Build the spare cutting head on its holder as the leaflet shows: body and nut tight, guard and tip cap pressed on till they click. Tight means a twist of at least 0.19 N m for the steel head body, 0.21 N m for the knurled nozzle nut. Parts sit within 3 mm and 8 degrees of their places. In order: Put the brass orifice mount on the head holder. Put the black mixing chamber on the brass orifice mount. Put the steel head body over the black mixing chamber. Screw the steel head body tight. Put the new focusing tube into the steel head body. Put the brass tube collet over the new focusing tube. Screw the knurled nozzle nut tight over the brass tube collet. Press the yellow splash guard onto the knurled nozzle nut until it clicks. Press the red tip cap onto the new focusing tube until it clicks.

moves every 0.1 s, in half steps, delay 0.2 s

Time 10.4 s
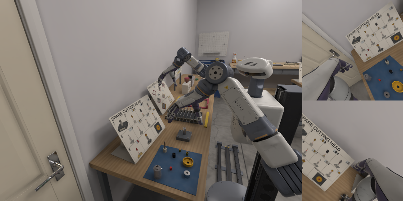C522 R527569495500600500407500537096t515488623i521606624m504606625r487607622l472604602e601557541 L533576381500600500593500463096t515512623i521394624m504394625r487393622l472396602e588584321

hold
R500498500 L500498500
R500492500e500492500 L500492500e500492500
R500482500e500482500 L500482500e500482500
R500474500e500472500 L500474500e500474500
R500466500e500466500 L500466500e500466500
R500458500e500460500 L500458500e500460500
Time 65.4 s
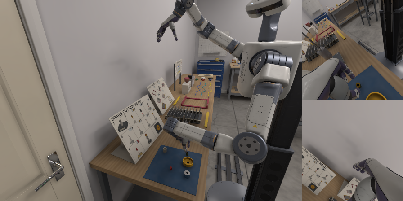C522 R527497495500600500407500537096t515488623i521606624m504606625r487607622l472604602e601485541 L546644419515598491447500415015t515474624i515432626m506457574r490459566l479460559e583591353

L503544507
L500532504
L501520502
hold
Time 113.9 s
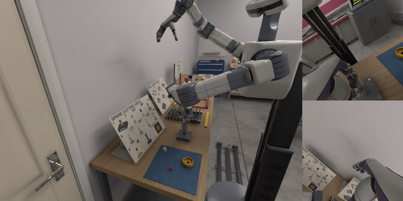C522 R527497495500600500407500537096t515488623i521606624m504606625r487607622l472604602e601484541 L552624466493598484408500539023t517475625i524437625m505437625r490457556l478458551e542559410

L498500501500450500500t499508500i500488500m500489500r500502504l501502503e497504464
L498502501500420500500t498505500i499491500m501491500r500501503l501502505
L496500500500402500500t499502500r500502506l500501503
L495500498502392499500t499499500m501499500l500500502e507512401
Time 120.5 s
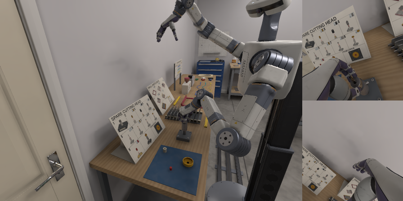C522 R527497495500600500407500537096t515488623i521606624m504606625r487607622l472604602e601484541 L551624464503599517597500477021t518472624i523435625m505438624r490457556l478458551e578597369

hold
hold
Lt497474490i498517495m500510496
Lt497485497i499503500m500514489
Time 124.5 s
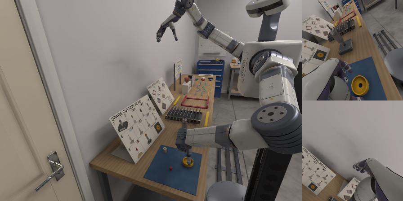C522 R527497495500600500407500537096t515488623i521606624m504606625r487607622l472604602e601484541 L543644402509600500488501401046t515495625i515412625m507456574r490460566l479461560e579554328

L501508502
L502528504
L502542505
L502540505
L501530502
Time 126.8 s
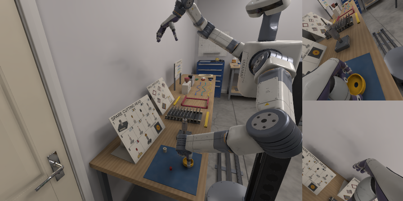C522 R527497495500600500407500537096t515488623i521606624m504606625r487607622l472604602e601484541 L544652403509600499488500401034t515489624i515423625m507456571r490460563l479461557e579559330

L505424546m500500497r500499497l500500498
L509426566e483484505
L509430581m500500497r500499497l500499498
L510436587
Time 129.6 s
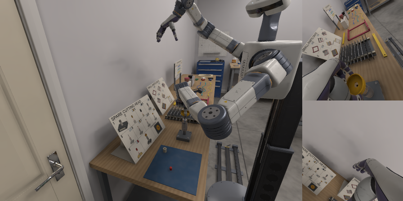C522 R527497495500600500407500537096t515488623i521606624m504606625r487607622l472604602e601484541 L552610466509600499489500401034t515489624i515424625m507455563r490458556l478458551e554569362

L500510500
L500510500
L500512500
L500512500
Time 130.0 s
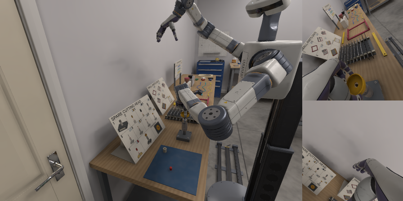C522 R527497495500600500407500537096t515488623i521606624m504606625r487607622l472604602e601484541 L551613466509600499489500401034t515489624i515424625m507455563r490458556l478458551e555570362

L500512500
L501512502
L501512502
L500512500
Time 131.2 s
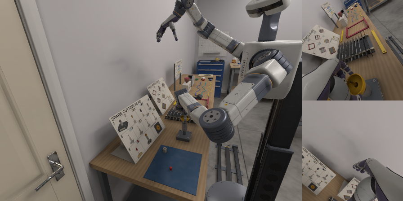C522 R527497495500600500407500537096t515488623i521606624m504606625r487607622l472604602e601484541 L551619466509600499489500401034t515489624i515424625m507455563r490458556l478458551e557572363

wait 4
L500504500
L500508500t501478497i502520496m500500501r500500501l501501501
L500514500t503465492i504532491
L500520500t503461490i505535489
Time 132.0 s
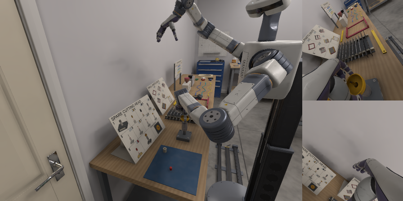C522 R527497495500600500407500537096t515488623i521606624m504606625r487607622l472604602e601484541 L551620466509600499489500401034t515489624i515424625m507455563r490458556l478458551e556572363

L500524500t503460489i505536488r499499499
L502530499m500500499l500500499
Lt503461490
hold
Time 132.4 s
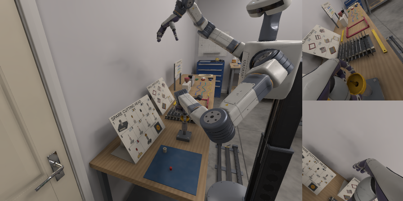C522 R527497495500600500407500537096t515488623i521606624m504606625r487607622l472604602e601484541 L551620466508600500489501401032t515488624i526426626m507455564r490457557l478459552e557573363

hold
hold
hold
hold
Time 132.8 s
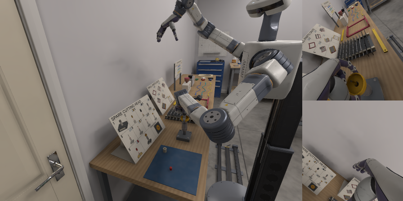C522 R527497495500600500407500537096t515488623i521606624m504606625r487607622l472604602e601484541 L551621466508600499490500401031t510487624i530428625m507455563r489457556l478459551e557573363

L506510499
L506496499
L506496499
L506496499
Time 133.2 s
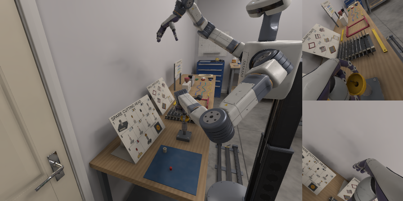C522 R527497495500600500407500537096t515488623i521606624m504606625r487607622l472604602e601485541 L551620466508600499490500401030t508487623i531428625m507455563r489457556l478459551e557573363

hold
hold
L506504499t508471494i489530489
L504508500t503490500i495508499
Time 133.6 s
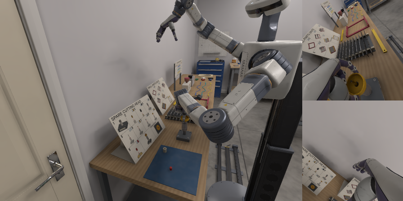C522 R526497495500600500407500537096t515488623i521606624m504606625r487607622l472604602e601484541 L551620466508600499489500401030t507486623i531428625m507455563r489457556l478459551e557573363

L504506500t501501500i502499500
Lt503503500i504498500
L501502502t503505500i504496500
L501492502t507512501i498484501m500501505r500502503l500500503
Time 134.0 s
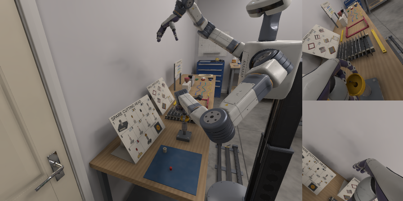C522 R527497495500600500407500537096t515488623i521606624m504606625r487607622l472604602e601484541 L551620466508600499489500401032t505488623i530426626m507455563r489457556l478459551e557573363

L500464500t509511501i492486501m500502507r501503504l500501503
L498438495t506505501i488491500m500502508r500501505l501502506
L490426476t503498500i489498499m500500506r500500503l501501504
L480432454501500502500i493500499m500499504r500500502l500500503
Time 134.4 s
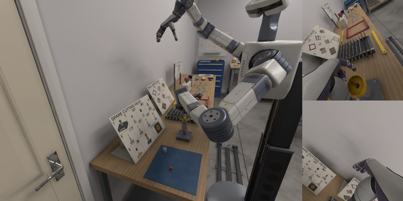C522 R526497495500600500407500537096t515488623i521606624m504606625r487607622l472604602e601484541 L551616466509600499489500401050t513499624i526412627m507457568r490459559l478459554e556572363

L469472430502500504500i495500499r500500502l500500502
L463518416m500500502r500500502
L461544410503500501500r500500502
L461552410r500500502l501500501
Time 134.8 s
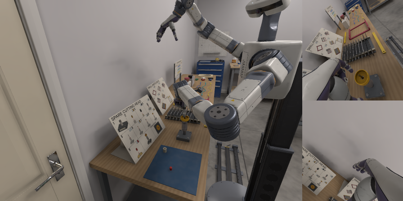C522 R527497495500600500407500537096t515488623i521606624m504606625r487607622l472604602e601484541 L547606455507600500489501401047t515496624i516411626m507457573r490459563l478460558e557565355

L462554414502500504500r500500502
L461554417502500504500
L460554415502500504500l500501501
L461554412502500504500r500501501
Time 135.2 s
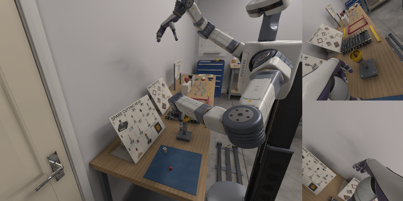C522 R527497495500600500407500537096t515488623i521606624m504606625r487607622l472604602e601484541 L538617437505600502489503401047t515496624i515411625m507457574r490459565l479460559e566561341

L461554412502500504500
L461554412502500504500e520490480
L462552414502500504500e515492485
L463552416e513498490
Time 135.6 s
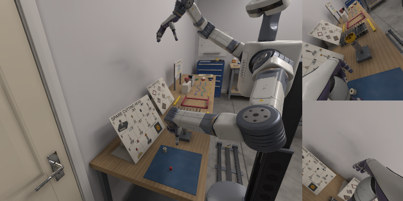C522 R527497495500600500407500537096t515488623i521606624m504606625r487607622l472604602e601484541 L530628418503600504489504401047t515496624i515411625m507457574r490460566l478461560e572558334

L465554419501500502500e510510498
L466550428e506516504
L476546445501500502500e502516505
L484538463
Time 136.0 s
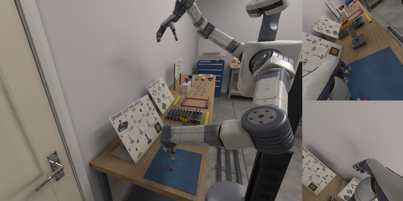C522 R527497495500600500407500537096t515488623i521606624m504606625r487607622l472604602e601484541 L522639401501600505489505401047t515496624i515411625m507457574r490460566l478461560e575558332

L493522484
L498506495
hold
hold
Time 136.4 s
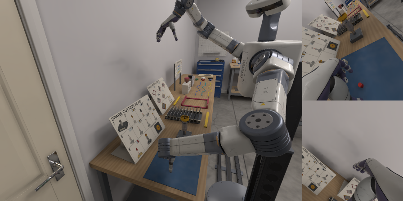C522 R527497495500600500407500537096t515488623i521606624m504606625r487607622l472604602e601484541 L519646394501600505489505401047t515496624i515411625m507457574r490460566l478461560e575561334

L500522504t500493500i499506500
L501542506t500487500i499512500
L501546506i500512500
L499534503t500489500i500512500
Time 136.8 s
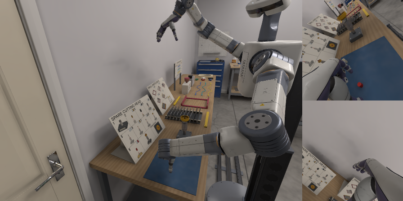C522 R527497495500600500407500537096t515488623i521606624m504606625r487607622l472604602e601484541 L519649395501600505489505401042t515493624i515414625m507457574r490460566l478461560e575562334

L501520502t500491500i500512500
Lt500491500i500505500
Lt500492500i500505500
Lt501494499i501509498m500500499r500500499l500499499
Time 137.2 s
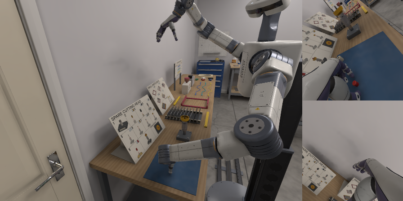C522 R527497495500600500407500537096t515488623i521606624m504606625r487607622l472604602e601484541 L519655395501600505489505401022t515480624i515430626m507457574r490460566l478461560e574567337

Lt502483495i503522493m500500497r500500497l501499498
Lt500498500i500504500m499499500r500499500l501500500
Lt499501501i499498502r500500501
Lt499504501i499494502
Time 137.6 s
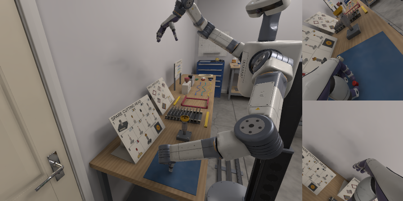C522 R527497495500600500407500537096t515488623i521606624m504606625r487607622l472604602e601484541 L519655395501600505489505401003t516468622i516444622m507457572r490460564l479461558e574567337

Lt500495499i500504499m500500498r500500498l500500498
Lt501492498i501507498m500500497r500500497
Lt500497501i500502501m500500501r500500501l500500501
Lt500503501i500496501l500500502
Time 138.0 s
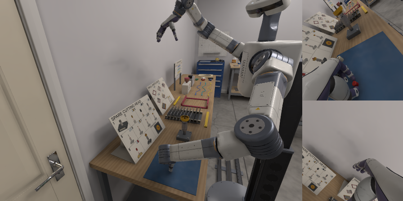C522 R527497495500600500407500537096t515488623i521606624m504606625r487607622l472604602e601484541 L519655395501600505489505401005t515469623i516441624m506456573r490460565l479461558e574567337

Lt500499500i500501499m500500501r500499501l500500501
Lt501492498i501508498m500500497r500500497l500500497
Li501508498r500500497l501500497
Lm500500497r500500497
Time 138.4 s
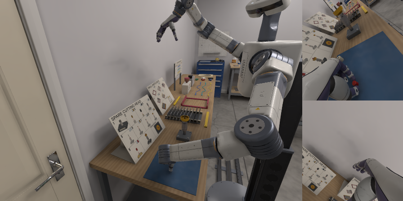C522 R527497495500600500407500537096t515488623i521606624m504606625r487607622l472604602e601484541 L519655395501600505489505401004t515468624i516441624m506456574r490460565l479461559e574567337

Lm500500497r500500497l501499497
L501490502m500500497
L502472504m500500497r500500497
L508454518m500500497r500500497l500500498
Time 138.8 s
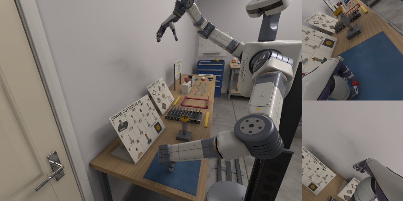C522 R527497495500600500407500537096t515488623i521606624m504606625r487607622l472604602e601484541 L519655395501600505489505401002t515466624i516443625m506456569r490460561l479460555e574567337

L518444540
L528442560m500500497r500499498l500500498
L535444574
L538446582m500500497l500499499e489484500
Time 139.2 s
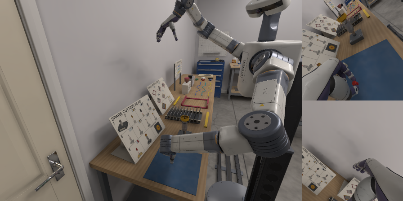C522 R527497495500600500407500537096t515488623i521606624m504606625r487607622l472604602e601484541 L522645401500600505489505401002t515466624i516443625m506456566r490460558l479460553e575562334

L539448583m500499498r499499499l500499499e486488504
L536450582e484494509
L537450584
L537448584r500499499l500499499
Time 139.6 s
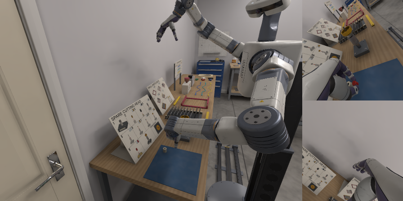C522 R527497495500600500407500537096t515488623i521606624m504606625r487607622l472604602e601485541 L530633418500600505489505401003t515466624i516443625m506455563r490459557l479459552e573558334

L539450583
L540450585
L540450585
L537450584
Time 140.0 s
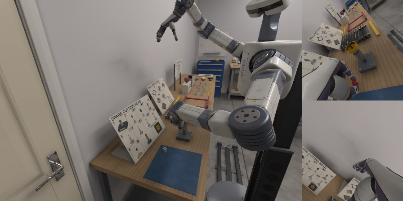C522 R527497495500600500407500537096t515488623i521606624m504606625r487607622l472604602e601484541 L538623436500600505489505401003t515466624i516443625m506455563r490458556l478458551e569560338

L537450584
L537454580
L534460572
L528474560
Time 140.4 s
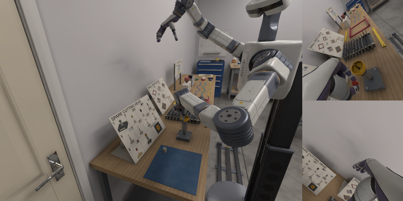C522 R527497495500600500407500537096t515488623i521606624m504606625r487607622l472604602e601484541 L546612454501600505489505401003t515466624i516443625m506455563r490458556l478458551e562564347

L520494541
L510506524
hold
hold
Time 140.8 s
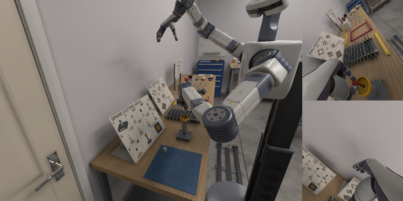C522 R527497495500600500407500537096t515488623i521606624m504606625r487607622l472604602e601484541 L551608465501600505489505401003t515466624i516443625m506455563r490458556l478458551e557569358

hold
L500500500
L500502500
L500506500
L500510500
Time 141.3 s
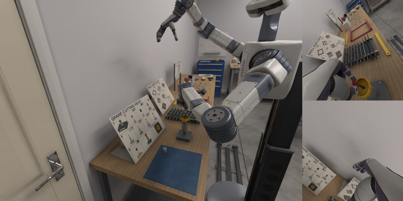C522 R527497495500600500407500537096t515488623i521606624m504606625r487607622l472604602e601484541 L551609466501600505489505401003t515466624i516443625m506455563r490458556l478458551e557569359

L500512500
L502512499
L502512499
L500512500
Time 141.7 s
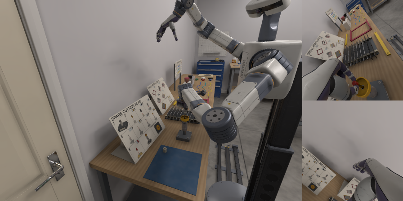C522 R527497495500600500407500537096t515488623i521606624m504606625r487607622l472604602e601484541 L551610466501600505489505401003t515466624i516443625m506455563r490458556l478458551e557570359

L500512500
L500512500
L500510500
L500506500
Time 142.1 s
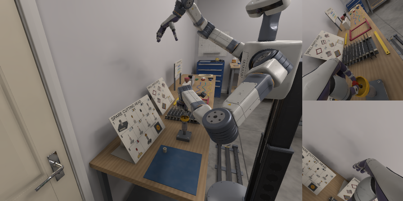C522 R527497495500600500407500537096t515488623i521606624m504606625r487607622l472604602e601484541 L552613466501600505489505401003t515466624i516443625m506455563r490458556l478458551e558571359

hold
hold
Lt500496499i500504499
L500500500t500499500i500501500
L500496500t500502500i500498500
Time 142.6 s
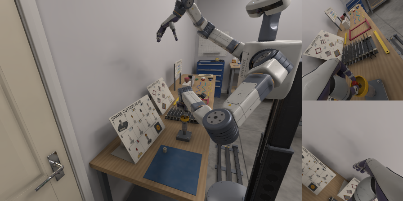C522 R527497495500600500407500537096t515488623i521606624m504606625r487607622l472604602e601484541 L552614466501600505489505401003t515466624i516443624m506455563r490458556l478458551e558571359

L498494501t500503500i500498500
L498490501i500498500
L500484500
L502482499i499497500m500500503r500502503l500501501
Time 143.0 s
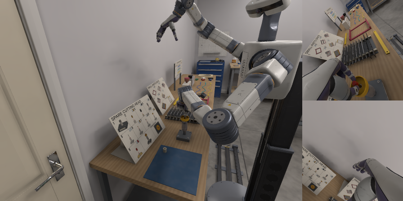C522 R527497495500600500407500537096t515488623i521606624m504606625r487607622l472604602e601484541 L552613466501600505489505401005t515468624i516441625m506455563r490458556l478458551e558571359

L499484498t500501500i499497500m500501507r500502506l501502505
Li499497500m500503506r500501505l500502504e495490498
Lt500501501m500501506r500500503l501501506
L500500500m500499503r500500502
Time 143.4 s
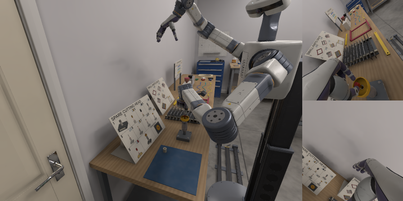C522 R527497495500600500407500537096t515488623i521606624m504606625r487607622l472604602e601484541 L552610465501600505489505401008t515469624i515438625m506455566r490460559l478459552e557570359

Li500499500m500499504r500500502l501500504
Lt500494500i500503501m500500503r500500504
L500498500
Lt500494500i500505500
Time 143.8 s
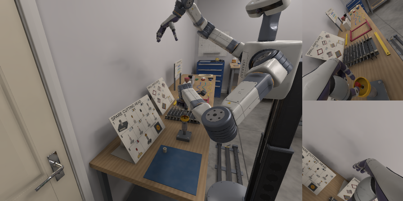C522 R527497495500600500407500537096t515488623i521606624m504606625r487607622l472604602e601484541 L551610465501600505489505401010t515470625i515436625m506456572r490460563l479461558e557569358

Lt500496500i501507500
Lt501493497i502509497
L500502500t500498500i501503500
L500504500
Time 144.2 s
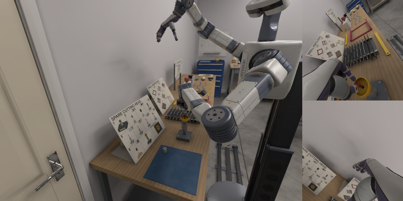C522 R527497495500600500407500537096t515488623i521606624m504606625r487607622l472604602e601484541 L551610465501600505489505401000t515464625i516441626m506457574r490460566l479461559e557569359

L500504500i499498501
L500504500
L500506500
L500508500
